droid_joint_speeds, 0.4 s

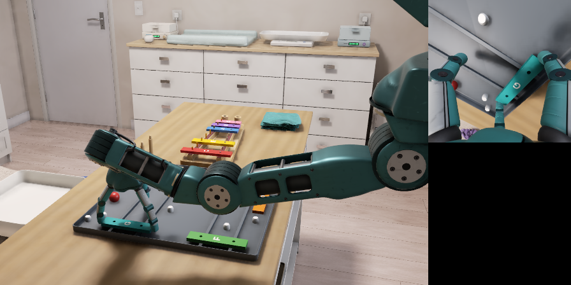R joints -17 67 45 -53 -105 -106, 665 65 814, 4 -17 -98, -26 95 -18, 141, tips 0 -73 155, 71 41 152, -71 41 152. Torso joints 434. Base. Camera 1 789 1366, 48 -80 -35, -86 -51 0

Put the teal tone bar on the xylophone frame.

[0.00, 0.20, 0.02, -0.06, -0.13, -0.19, 0.15, 0.000, 0.000, 0.000, 0.000, 0.000, 0.000, 0.000, 0.000, 0.000, 0.000, 0.000, 0.000, 0.000]
